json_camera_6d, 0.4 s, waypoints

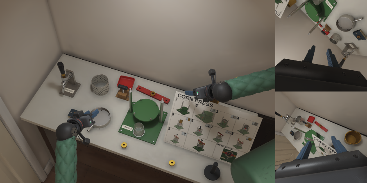R 267 -2 1642, -43 -1 90, 88 -21 42, 68. L -210 98 1611, 39 -35 85, -87 15 47, 39. Base. Camera 2482, -1 -57 -82
{"right": {"position": [0.267, -0.002, 1.642], "rotation": [-0.186, -0.977, -0.103, 0.884, -0.212, 0.416], "gripper": 0.068}, "left": {"position": [-0.210, 0.098, 1.611], "rotation": [0.293, 0.924, 0.246, -0.871, 0.152, 0.467], "gripper": 0.039}, "base": [0.000, 0.000, 0.000]}

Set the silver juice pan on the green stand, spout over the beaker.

{"right": {"position": [0.363, -0.019, 1.650], "rotation": [-0.344, -0.870, -0.354, 0.788, -0.472, 0.396], "gripper": 0.068}, "left": {"position": [-0.207, 0.115, 1.669], "rotation": [0.744, 0.613, -0.266, -0.443, 0.751, 0.489], "gripper": 0.031}, "base": [0.000, 0.000, 0.000]}
